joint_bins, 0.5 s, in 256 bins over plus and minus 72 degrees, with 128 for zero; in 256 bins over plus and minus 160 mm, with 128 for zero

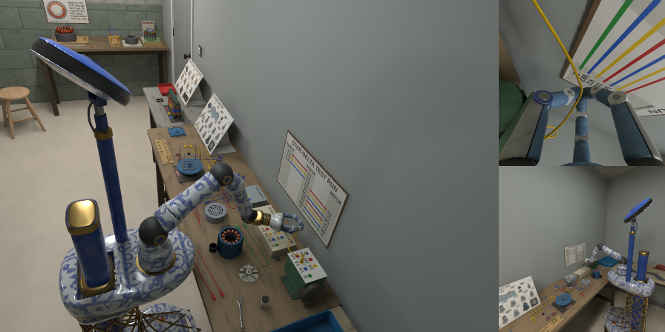R joints -15 55 -6 104 46 -70 -12, 717 -52 199, 85 -52 -2, 2 -1 100, 0, tips 0 -9 144, 6 3 143, -7 3 143. Torso joints 585. Base. Camera -32 -887 1302, 37 72 -59, 92 -38 11

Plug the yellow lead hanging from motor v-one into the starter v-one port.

125 125 123 131 121 114 133 9 128 125 130 134 131 132 123 131 132 128 128 128 128
